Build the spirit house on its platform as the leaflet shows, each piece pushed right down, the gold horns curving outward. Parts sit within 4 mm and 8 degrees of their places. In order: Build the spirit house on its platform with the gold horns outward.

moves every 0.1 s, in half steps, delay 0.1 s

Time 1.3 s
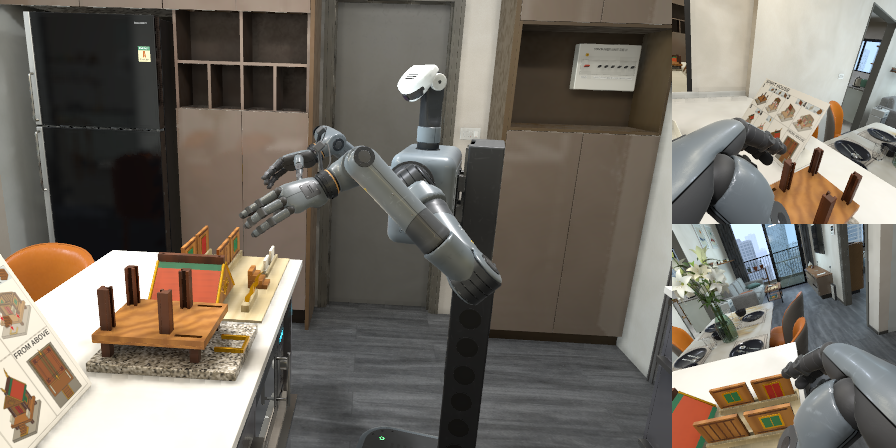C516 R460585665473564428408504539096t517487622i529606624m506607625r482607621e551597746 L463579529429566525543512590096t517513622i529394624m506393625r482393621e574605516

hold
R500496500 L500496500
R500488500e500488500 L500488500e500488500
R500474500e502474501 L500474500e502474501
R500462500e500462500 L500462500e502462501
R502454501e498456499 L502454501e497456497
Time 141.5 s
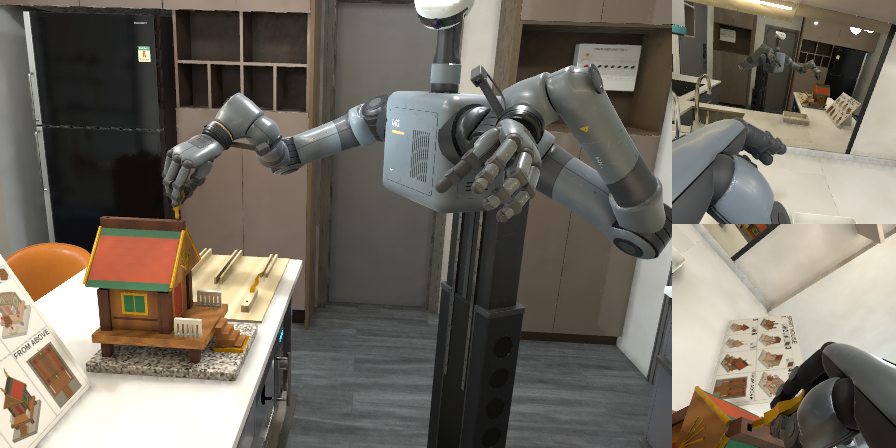C516 R422566513460592495459477412000t516540622i525560625m506545621r486543556e465559620 L540539420429566475478512597096t517513622i529394623m506393625r482393621e636565479

R500508500
R500510500
R500508500
R500506500
hold
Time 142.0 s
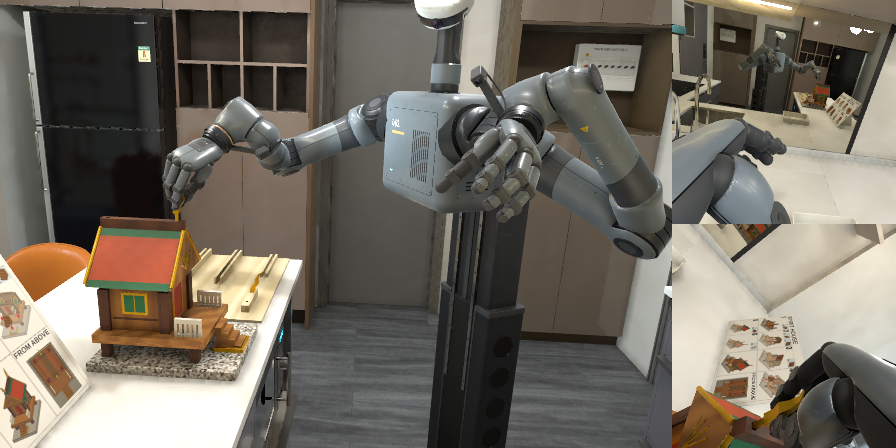C516 R422568512460592494459477412000t516540623i525560625m506544621r486543556e466560620 L540539420429566475478512597096t517513622i529394623m506393625r482393621e636565479

R500504500
hold
hold
R500508500
R500512500
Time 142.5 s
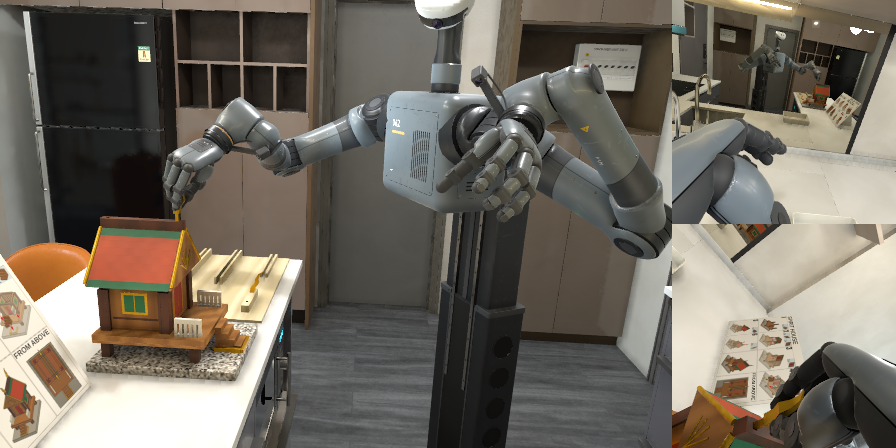C516 R422568512460591494459477412000t516540623i525560625m506544621r486543556e466560620 L540539420429566475478512597096t517513622i529394623m506393625r482393621e636565479

R498518499
R496522499
R496524499
R496528501
R496530501501500496500
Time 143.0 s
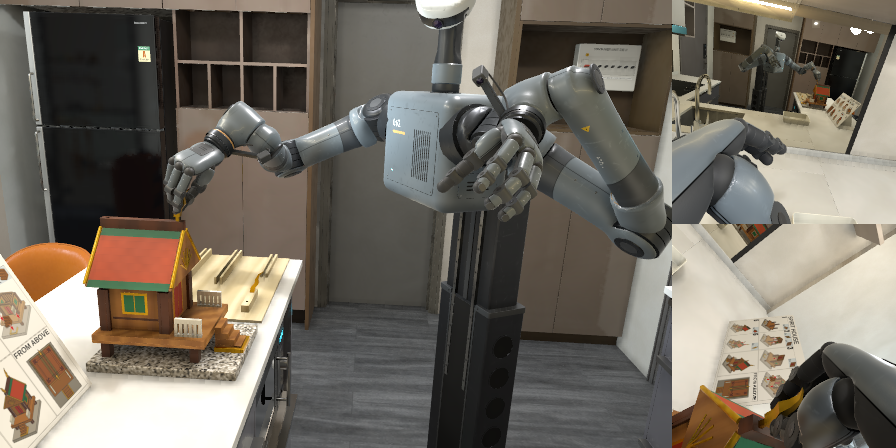C516 R423570512460591494459476412000t516540622i525560625m506544621r486543556e467561620 L540539420429566475478512597096t517513622i529394623m506393625r482393621e636565479

R496530499
R496528499t507529486i498474488
R496526499
R494528498
R494526500
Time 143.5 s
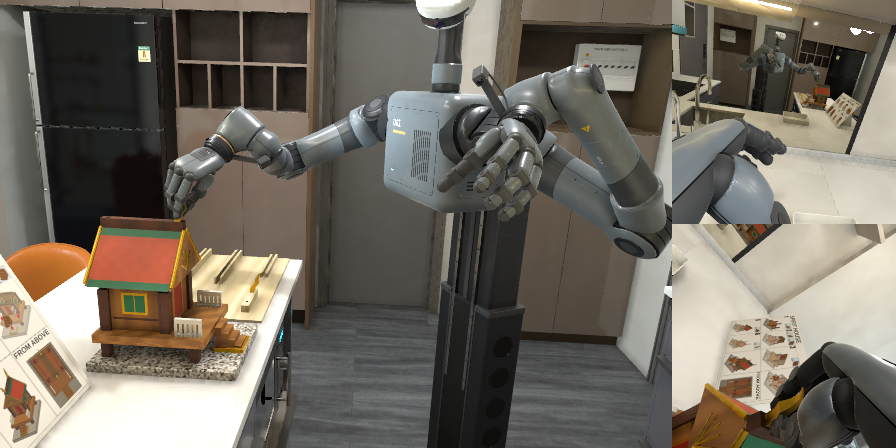C516 R423572512460591493459476412000t516540622i525560625m506544621r486543556e467562621 L541539420429566475478512597096t517513622i529394623m506393625r482393621e636565479

R494520500t506533483i498478491
R494516500
R494510500
R496506499
hold
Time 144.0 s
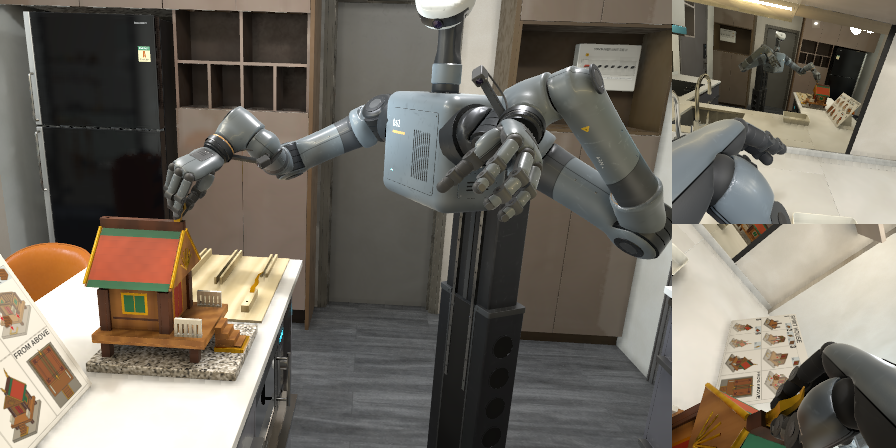C516 R423572513461592493459476412000t516541622i525561626m506545621r486543556e467562621 L540539420429566475478512597096t517513622i529394623m506393625r482393621e636565479

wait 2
Rt504525489i499482493m500492495
Rt501509497i499494498m500497498
Rt500499500i500501500m500501500
Rt500499500i500501500m500501500
Rt500499500i500501500m500502500
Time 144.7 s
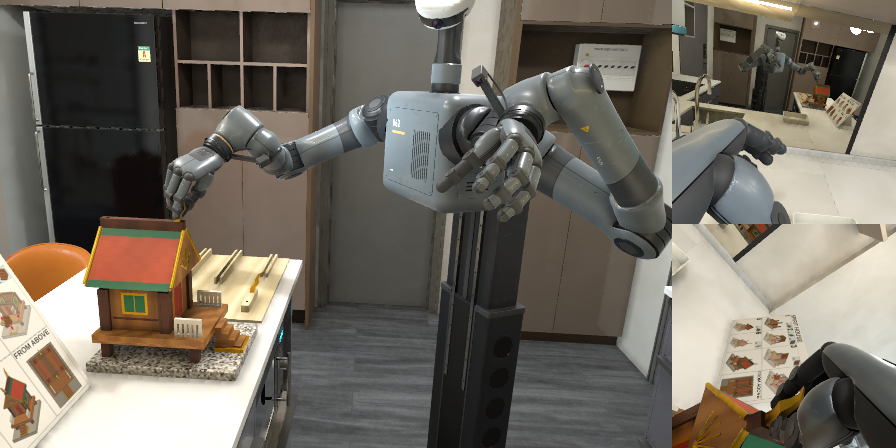C516 R422573512461592494459477412000t516538623i525562626m506546622r486543556e467562621 L540539420429566475478512597096t517513622i529394623m506393625r482393621e636565479

Rt499499500i500502500m500502500
Rt499495500i500505500m500508501r500499502
Rt500489500i501508499m500513501r500499505
Rt500487500i501508499m500518502r500499505
Ri500503499m500517502r500499505
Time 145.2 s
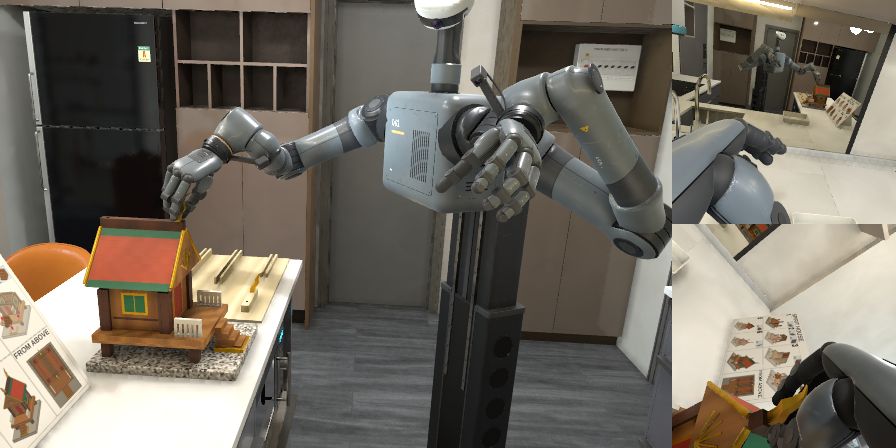C516 R422573512461592494459477412016t516531623i526569625m506556622r487542559e467562621 L540539420429566475478512597096t517513622i529394623m506393625r482393621e636565479

Rr500499505
Rt501498501m500504501r500499505
Ri500499500
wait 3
R500498500
R500490500
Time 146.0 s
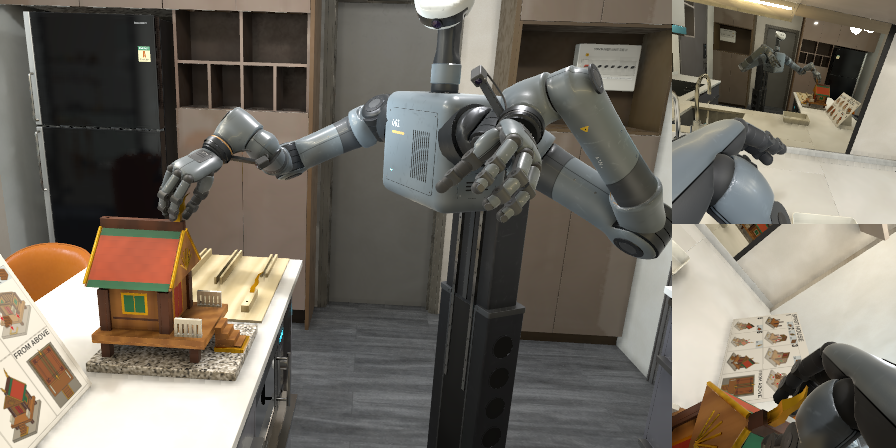C516 R422573512461592494459477412030t517523624i526570625m506570624r487540566e467562621 L540539420429566475478512597096t517513622i529394624m506393625r482393621e636565479

R499480502e492482500
R501462502500502500500
R503444505502508499500
R508432515503526497500
R513430525504542495500
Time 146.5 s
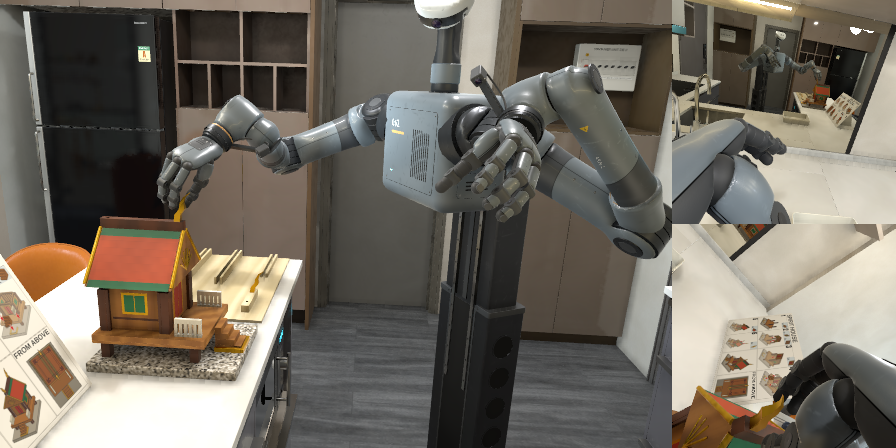C516 R422565513461592496456478413030t517523624i526570625m506570624r487540566e465558619 L540539420429566475478512597096t517513622i529394623m506393625r482393621e636565479

R517456534506554493500
R518486539509560492500
R516510538509562492500
R515524540509562492500
R515530540509562492500e499498468
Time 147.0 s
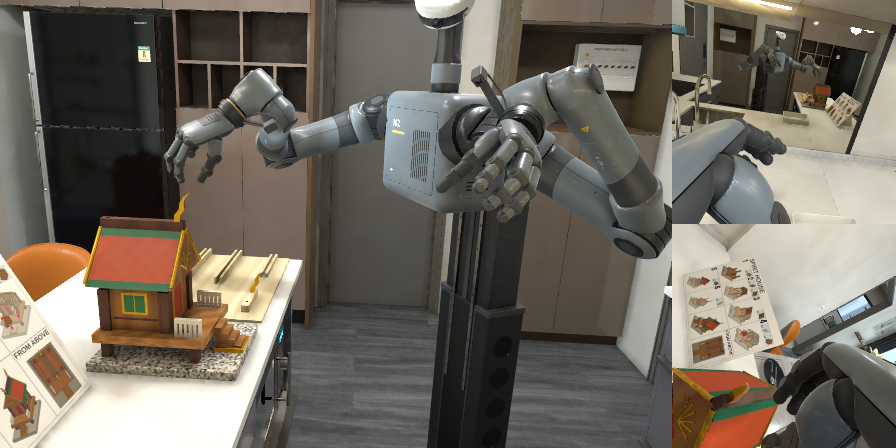C516 R427557523471594518419485443030t517523624i526570625m506570624r487540567e462554610 L540539420429566475478512597096t517513622i529394623m506393625r482393621e636565479

R517530534509560492500e478430496
R516530536509560492500e466354517
R512530543509562492500e476334511
R513530548507564492500e495362496
R513530546507564492500e505394483 Le500500500
